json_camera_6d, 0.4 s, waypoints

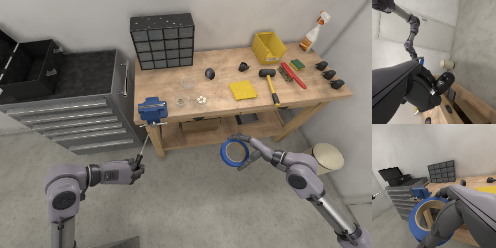R 199 117 634, -77 39 52, -20 -90 38, 96, tips 16 -15 122, 26 109 121, 5 109 122, -17 115 116, -42 110 98. L -195 165 597, 23 -11 97, -96 -19 20, 20, tips 15 -30 124, 22 -65 126, 5 -65 125, -12 -43 56, -28 -40 51. Base. Head -8 59. Camera 1701, 0 -51 -86
{"right": {"position": [0.199, 0.117, 0.634], "rotation": [-0.612, -0.191, -0.767, -0.197, -0.903, 0.383], "gripper": 0.096, "thumb": [0.016, -0.015, 0.122], "index": [0.026, 0.109, 0.121], "middle": [0.005, 0.109, 0.122], "ring": [-0.017, 0.115, 0.116], "little": [-0.042, 0.110, 0.098]}, "left": {"position": [-0.195, 0.165, 0.597], "rotation": [-0.156, 0.976, 0.152, -0.961, -0.185, 0.204], "gripper": 0.020, "thumb": [0.015, -0.030, 0.124], "index": [0.022, -0.065, 0.126], "middle": [0.005, -0.065, 0.125], "ring": [-0.012, -0.043, 0.056], "little": [-0.028, -0.040, 0.051]}, "base": [0.000, 0.000, 0.000], "head": [-0.135, 1.035]}

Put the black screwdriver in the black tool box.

{"right": {"position": [0.199, 0.118, 0.634], "rotation": [-0.613, -0.191, -0.767, -0.198, -0.902, 0.383], "gripper": 0.094, "thumb": [0.017, -0.001, 0.126], "index": [0.025, 0.101, 0.124], "middle": [0.005, 0.100, 0.124], "ring": [-0.018, 0.115, 0.116], "little": [-0.042, 0.110, 0.098]}, "left": {"position": [-0.195, 0.166, 0.597], "rotation": [-0.156, 0.976, 0.152, -0.961, -0.185, 0.205], "gripper": 0.005, "thumb": [0.017, -0.046, 0.119], "index": [0.021, -0.057, 0.123], "middle": [0.005, -0.057, 0.122], "ring": [-0.012, -0.043, 0.056], "little": [-0.027, -0.040, 0.051]}, "base": [0.000, 0.000, 0.001], "head": [-0.133, 1.032]}
